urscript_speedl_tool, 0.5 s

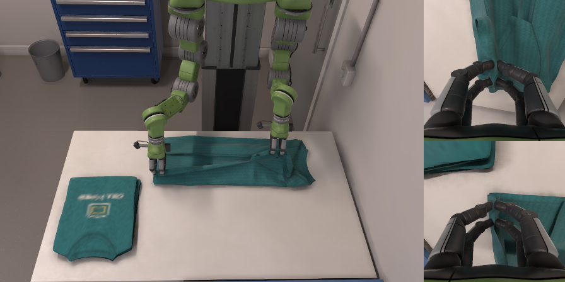R -180 1269 955, 1 98 -22, 3 22 98, 0, tips 18 -8 145, 18 7 143, -18 8 144, -18 -8 144. L 297 1206 1015, 1 97 -22, 7 22 97, 0, tips 19 9 144, 18 -7 143, -18 -8 144, -18 8 144. Base. Camera 1336, 2 75 66, 100 -3 0

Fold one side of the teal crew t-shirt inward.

speedl(in_tool([0.000, -0.023, -0.001, -0.10, 0.01, 0.02]), a=5) # right
rq_move(255) # right
set_thumb([0.000, 0.000, 0.000]) # right
set_index([0.000, 0.000, 0.000]) # right
set_middle([0.000, 0.000, 0.000]) # right
set_ring([0.000, 0.000, 0.000]) # right
speedl(in_tool([-0.005, -0.076, -0.022, -0.10, 0.00, -0.03]), a=5) # left
rq_move(255) # left
set_thumb([0.000, 0.000, 0.000]) # left
set_index([0.000, 0.000, 0.000]) # left
set_middle([0.000, 0.000, 0.000]) # left
set_ring([0.000, 0.000, 0.000]) # left
set_base([0.000, 0.000, 0.000])
